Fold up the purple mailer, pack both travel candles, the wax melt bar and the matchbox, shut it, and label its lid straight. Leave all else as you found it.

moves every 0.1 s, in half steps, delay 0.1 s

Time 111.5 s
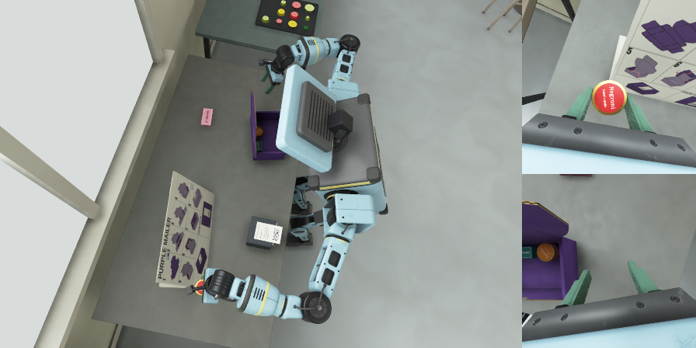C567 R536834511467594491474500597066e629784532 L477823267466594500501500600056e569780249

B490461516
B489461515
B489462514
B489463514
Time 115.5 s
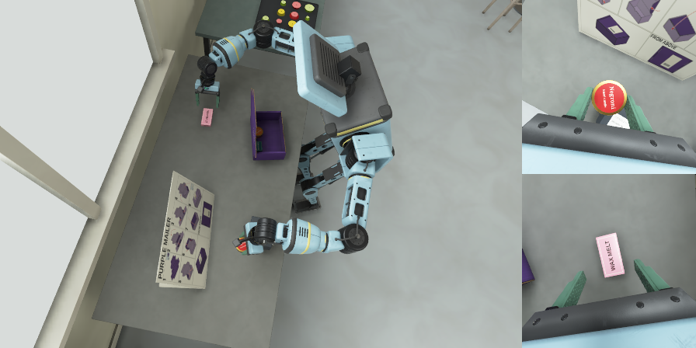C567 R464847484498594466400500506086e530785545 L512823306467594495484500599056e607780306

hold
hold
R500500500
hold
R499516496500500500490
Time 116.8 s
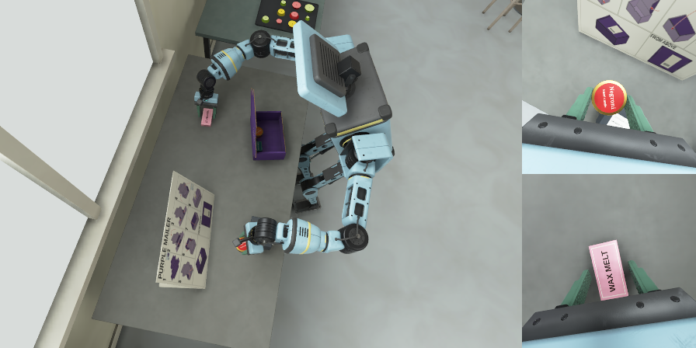C567 R463862478497594466400500507065e527793537 L512823306466594495484500599056e607780306

R499502498
hold
R500502500500500500496
hold
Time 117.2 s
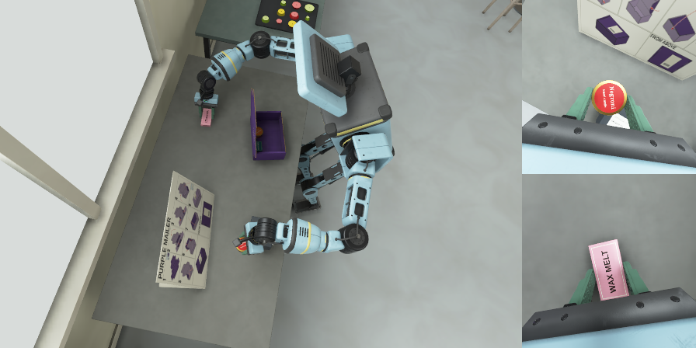C567 R463863478497594466400500507049e527793537 L512823306466594495484500599056e607780306

hold
R500474500
R500448500
R500442500
R500460500
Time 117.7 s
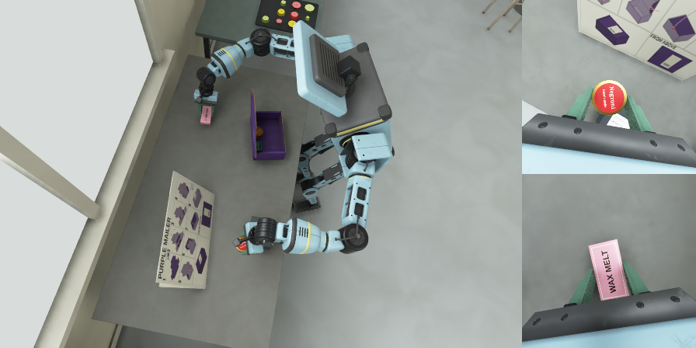C567 R463856478497594466400499507049e527791538 L512823306466594495484500599056e607780306

R500478500
hold
hold
B499500499
B493500491
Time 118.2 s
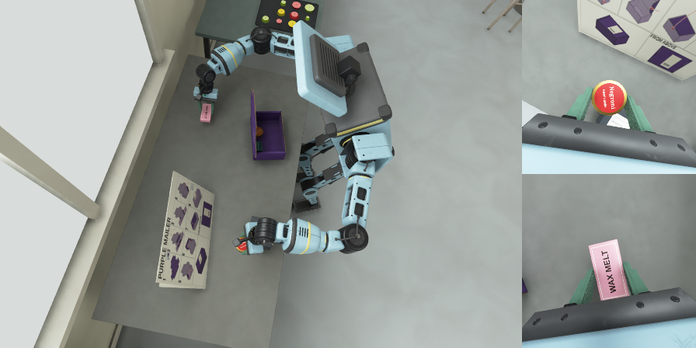C567 R463852478497594466400500507049e527788539 L512823306466594495484500599056e607780306

B482502475
B469504458
B459506445
B453507437
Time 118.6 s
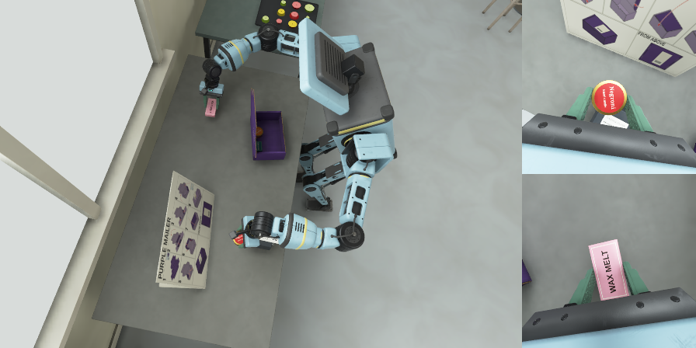C567 R472852490495594466401500514049e541788546 L509824315467594497491500600056e604780308

B451507434
B453507436
B458506444
B468504457
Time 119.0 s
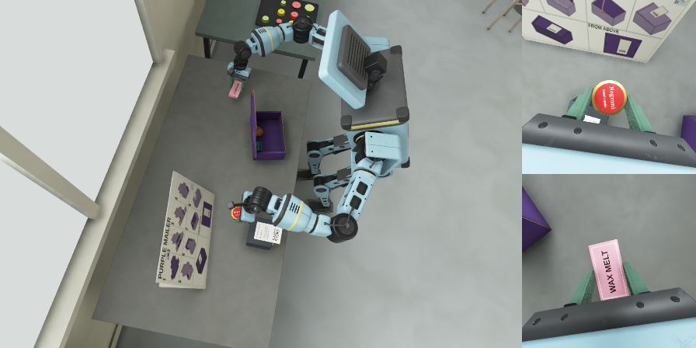C567 R504852520488594468405500533049e582789562 L506823341466594504510500599056e597780316

B480502472
hold
hold
hold
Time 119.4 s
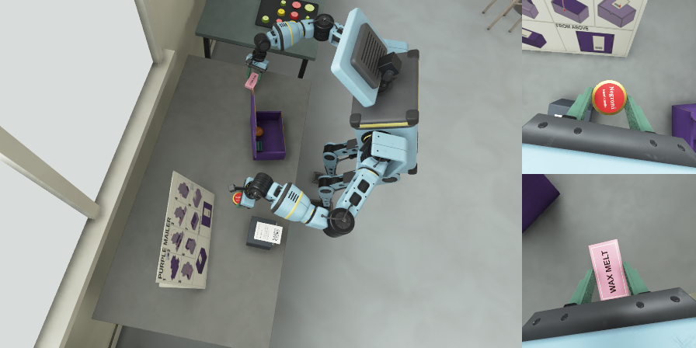C567 R521851532485594469409499541049e602789566 L507823353466594507520500598056e595780320

hold
hold
hold
hold
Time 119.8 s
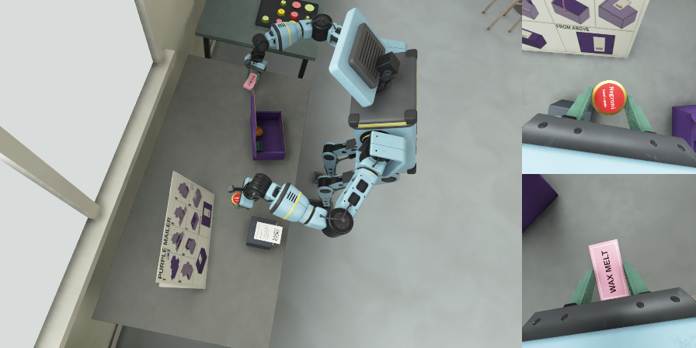C567 R520852531486594469409500541049e601788566 L506823353467594507519500598056e595780320

hold
hold
L506500508
L528504547500496500500
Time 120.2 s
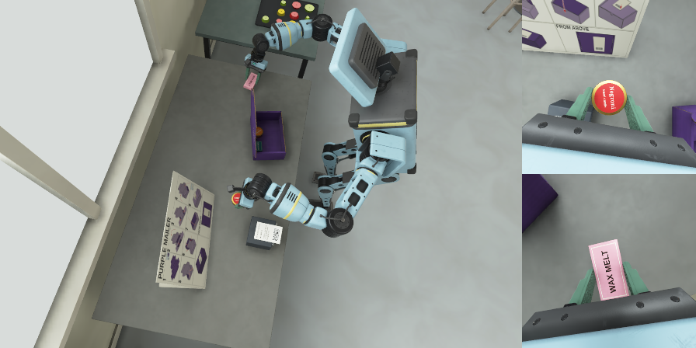C567 R520852532486594469409500541049e601788566 L506823353467594507519500598056e595780320

L555506589500492500500
L567506609500490500500
L569508613500492500500
L568508611500492500500e474496518
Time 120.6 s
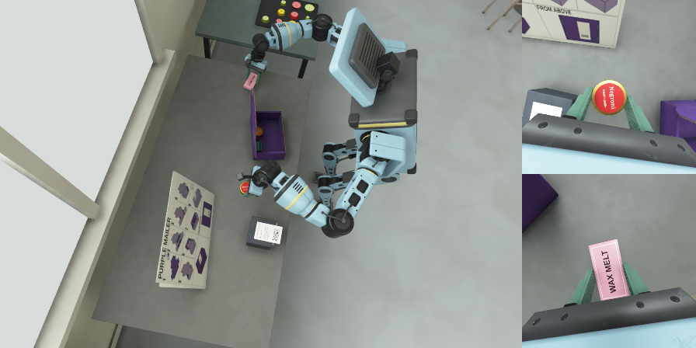C567 R520852532486594469409500541049e601788566 L516824369466594505514500599056e595781320

L566508612500490500500e462494526
L562508613500490500500e450496537
L558512613502492499500
L553512617502492499500
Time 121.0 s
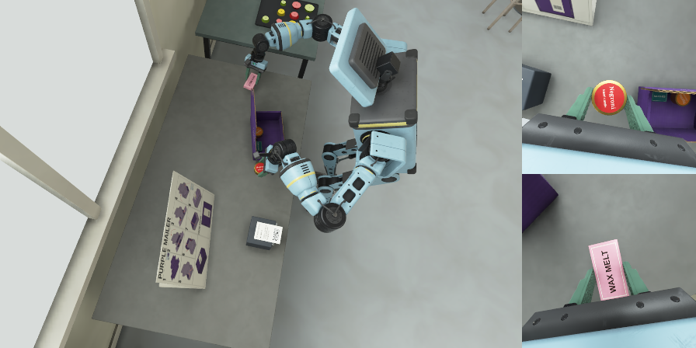C567 R520852532486594469409500541049e601789566 L531826393466594502508501600056e587780326

L548516620500492500500
L536518624501492502500e422506601
L527520625501492502500e427504615
L518520627500492500500e434508625
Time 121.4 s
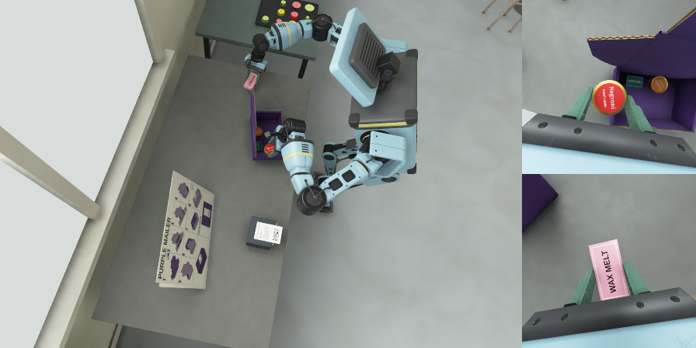C567 R520852532486594469409500541049e601788566 L542830420466594500502500600056e571782344

L511522627500492500500e446514628
L505524629501492502500e459516634
L503524623501494502500e474514626
L504522600503496500500e486512602
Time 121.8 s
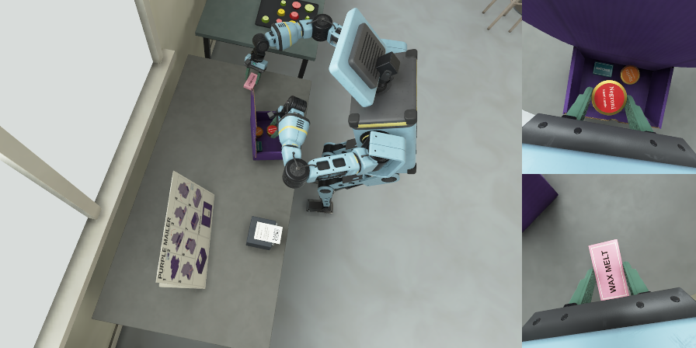C567 R520852532486594469409500541049e601788566 L544835448466594498495501600056e559784372

L502514572503496500500
L499506537
hold
hold
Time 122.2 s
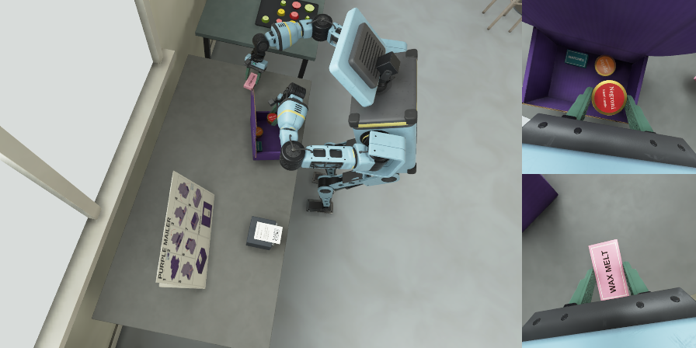C567 R520852532486594469409500541049e601788566 L545838464466594497492500600056e558786389

hold
L501534502
L501566504
L501582502
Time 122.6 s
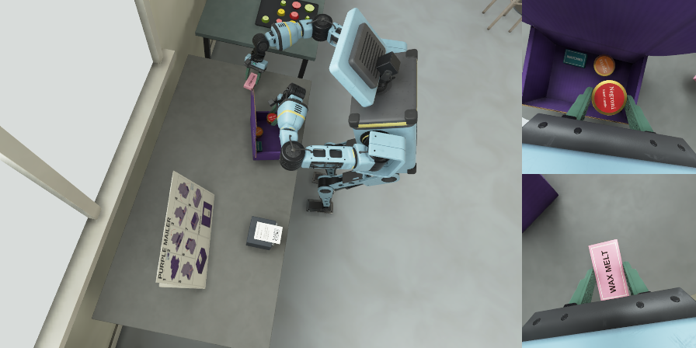C567 R520852532486594469409500541049e601788566 L545841464466594498492500600056e558788389

L500576500500500500500e505536504
L502568499e505530504
L501554502
L501536502
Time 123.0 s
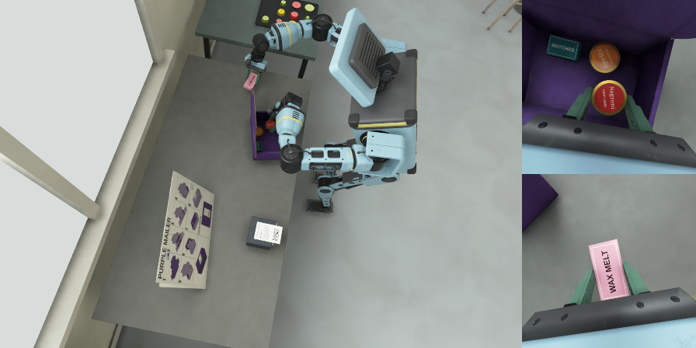C567 R520852532486594469409500541049e601789566 L545857464466594497492500600056e559797390

L500520500500500500510
L499508498
L500504500
hold
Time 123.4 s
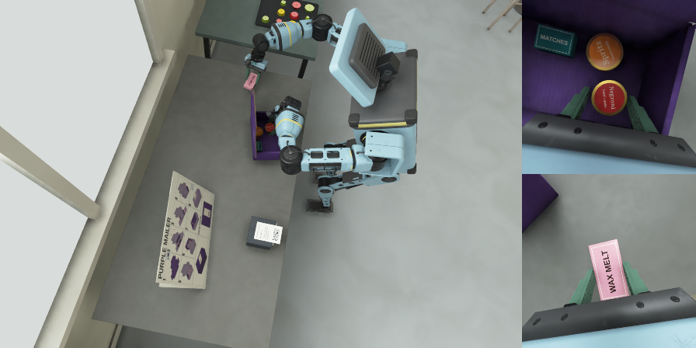C567 R520852532486594469409500541049e601788566 L545863464466594497492500600066e560800390

hold
hold
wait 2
R525482458500492500500 L502450499
R547466418500482500500 L504402499e489446495
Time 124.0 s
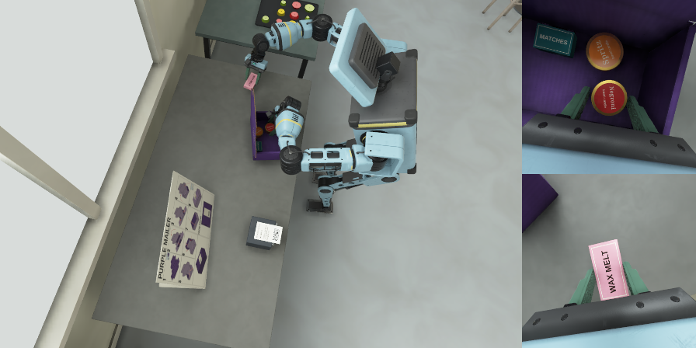C567 R520852531486594469409500541049e601789566 L545862464466594497492500600066e560800390

R559458403500480500500 L510382498e490434500
R559464403499480498500 L519392489e494444492
R552464400499482498500 L509424454500504500500e499460450
R545468397499484498500 L497462416499510498500e506478411
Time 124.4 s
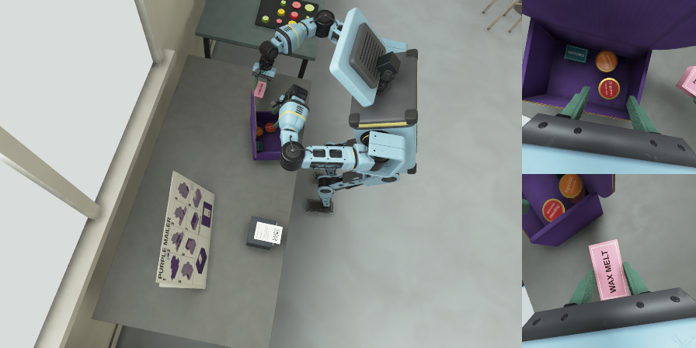C567 R532843509491594467404500526049e602784568 L548838463466594498493500600066e558788389

R539472392500486500500 L489486393499512498500e516490384
R535474390500488500500 L486496385500514500500e529494374
R531480391500490500500 L486502385500514500500e541496374
R527488388499488498500 L485502388499512498500
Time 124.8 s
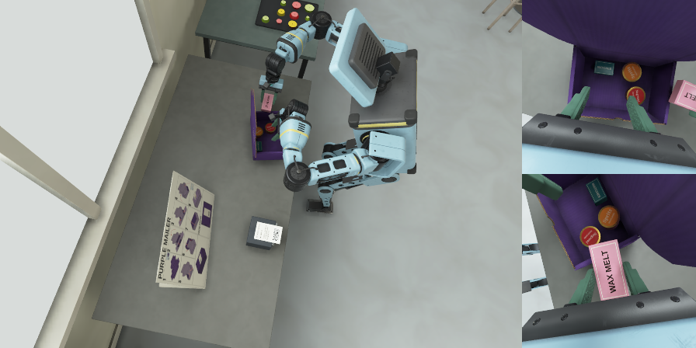C567 R540837486494594467401500517049e597780561 L545835439466594501503500600066e561785365

R523494386499484498500e462494429 L485500388499512498500
R521498387498482501500e464494420 L485502388500512500500
R521502387498480501500e466502414 L487502387500514500500
R520506389500478500500e470508409 L486502390499512498500
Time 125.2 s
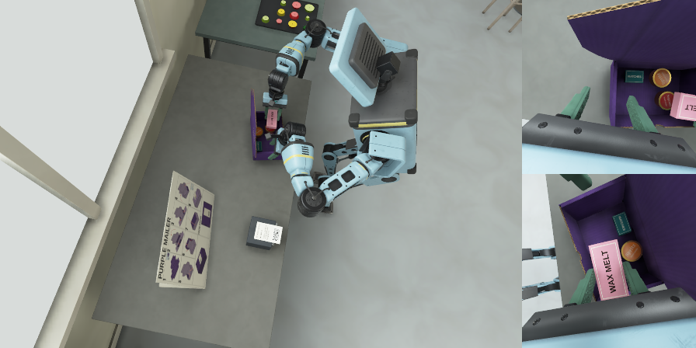C567 R545836461498594466400500505049e588779546 L542835415466594505512500599066e574784340

R516508411500482500500e478510423 L488502410499510498500
R511504436498486501500e488506448 L491500435500508500500
R507502468 L494498467
R501500492 L499498491
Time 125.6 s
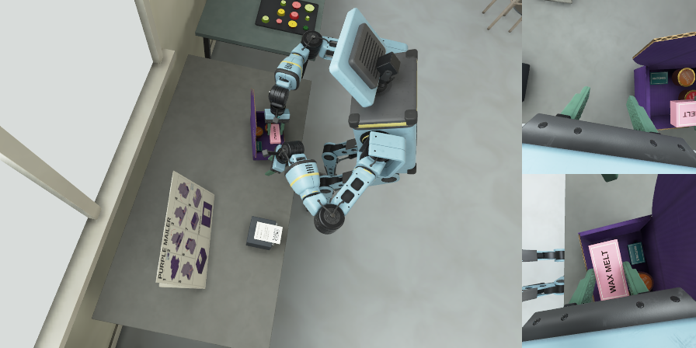C567 R547838443503594466400500492049e583780529 L540836397466594507519499598066e589783324

hold
hold
hold
hold
R499532498
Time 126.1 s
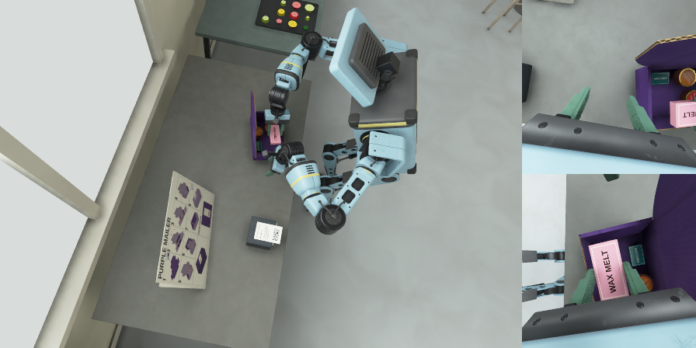C567 R547838443503594466400500492049e583781528 L540835397466594507519500598066e590783323

R496566498
R496582498
R497576500e501538492
R500566497e501532487
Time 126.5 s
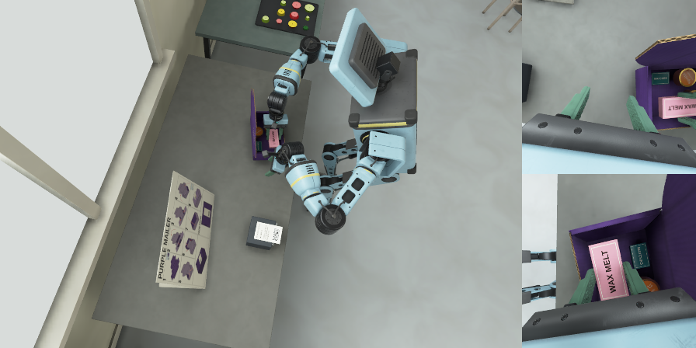C567 R547849443503594466400500492049e583788527 L539835397466594507519500598066e590783323

R502552499e501526492
R500536500
R498522501500500500510
R498508501500500500509
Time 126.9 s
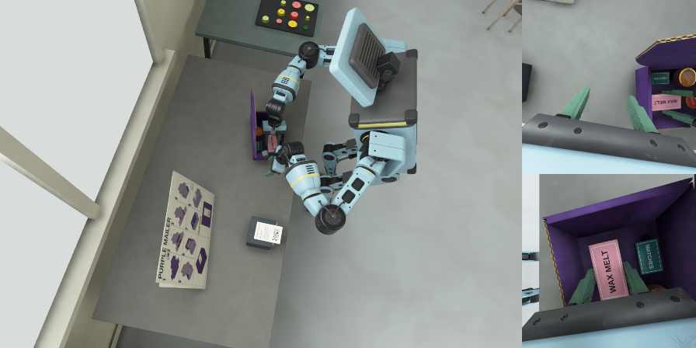C567 R547861442503594466400500492049e584794525 L540836397467594507519500598066e590783323

hold
R500502500
hold
hold
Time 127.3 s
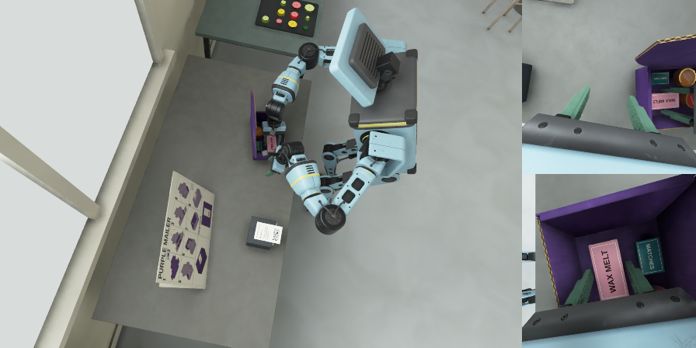C567 R546863442503594466400500492058e584794525 L540835397466594507519500598066e590783323

hold
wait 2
R503446500
R506394501e495440513
R511376509e497426520
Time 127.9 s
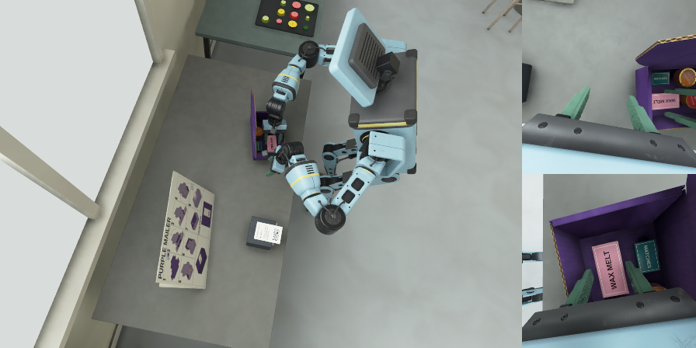C567 R547855442502594466400500492058e584792526 L539835397466594507519500598066e590783323

R519386521e502434530
R513414557e513454560
R502444594e522470580
R494462617
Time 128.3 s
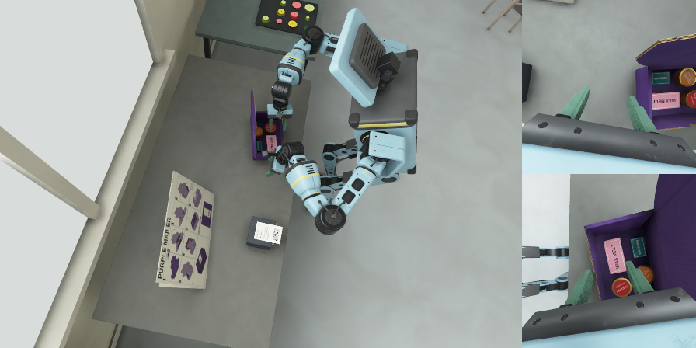C567 R550833451502594466400499492058e585779535 L540835397466594507519500598066e590783323

R493470619
R493472619
R494472617502500499500e545486578
R495478594
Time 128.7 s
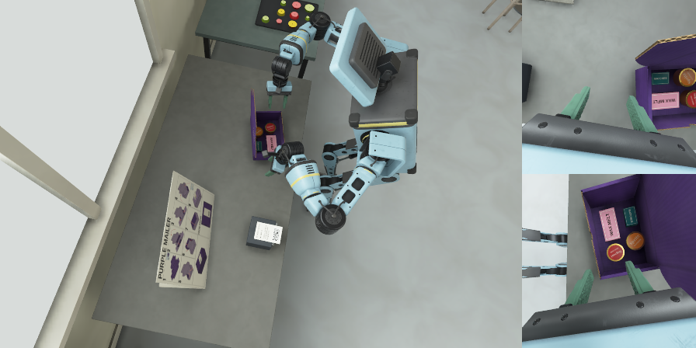C567 R549826477502594465400500492058e593776555 L540835397466594507519500598066e590783323

R495484567 L500500500
R497492534
hold
hold
